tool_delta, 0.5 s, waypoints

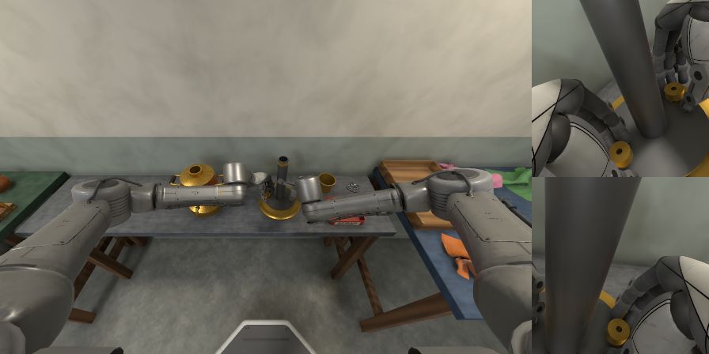R 116 631 499, -25 96 11, 45 1 89, 31, tips 15 27 134, 25 74 136, 6 75 135, -11 74 131. L 7 631 497, 22 97 -12, -46 -1 -89, 30, tips 15 -28 134, 25 -74 135, 6 -74 135, -11 -74 131. Base. Head 0 46. Camera 684, 0 72 69, 100 0 0

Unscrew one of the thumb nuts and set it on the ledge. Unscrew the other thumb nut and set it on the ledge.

R500500500487500543499t500499500i500501500m501499500r500500500 L498497498489501544500t500500500i500500500m500501501r500500500 B500500500
